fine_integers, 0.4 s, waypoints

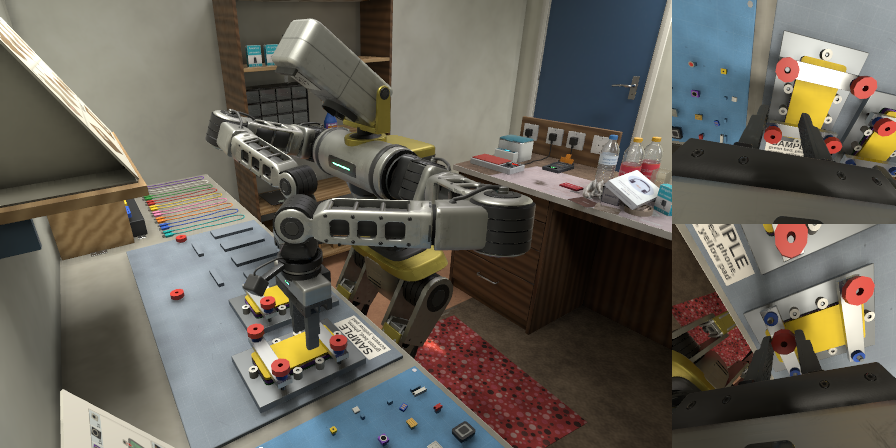R 288 114 946, -1 0 -100, 99 -16 -1, 29. L 396 314 965, 1 0 -100, -4 -100 0, 41. Base. Camera 648 832 1425, -48 -77 -42, -84 54 -3
28771,11428,94560,-23859,-20404,90,2943,39598,31388,96489,31399,-581,138,4144,0,0,0

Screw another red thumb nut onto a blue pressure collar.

27654,13967,93679,-22422,-21955,11,2157,39606,31366,96510,31395,-603,148,4144,-6,0,-3
